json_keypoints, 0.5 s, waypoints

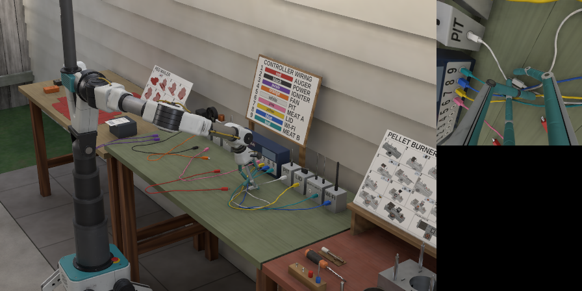R 599 -511 18, 42 -2 -91, -91 5 -42, 45, tips 0 53 154, 15 9 199, -14 7 199. Base. Camera -837 -2693 1330, 45 80 -40, 87 -50 0
{"arm": {"points": [547.9, -508.2, 126.7, 628.0, -512.4, 31.7, 569.2, -509.5, 4.2], "thumb": [0.0, 53.2, 154.5], "index": [15.0, 8.9, 199.3], "middle": [-14.3, 7.4, 199.0]}, "base": [0.0, 0.0, 0.000]}

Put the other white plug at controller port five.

{"arm": {"points": [529.1, -509.2, 125.6, 610.2, -513.3, 31.1, 549.4, -510.3, 2.7], "thumb": [0.0, 53.1, 154.5], "index": [15.0, 9.1, 199.3], "middle": [-15.7, 9.6, 199.4]}}
